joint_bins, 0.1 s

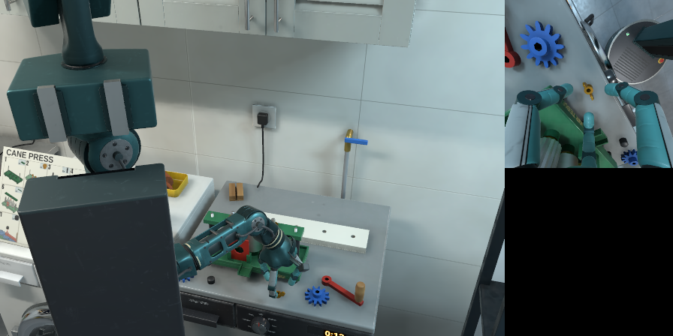R joints 65 4 95 -17 -62 -154, 216 -363 899, 0 0 -100, -3 100 0, 57, tips 0 -37 152, 32 18 152, -32 18 152. Torso joints 828. Base. Camera -782 -109 1929, 83 -16 -54, -20 -98 -2

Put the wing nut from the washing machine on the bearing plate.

131 127 121 138 139 112 71 128 132 128 124 126 128 131 126 128 128 128 128 128
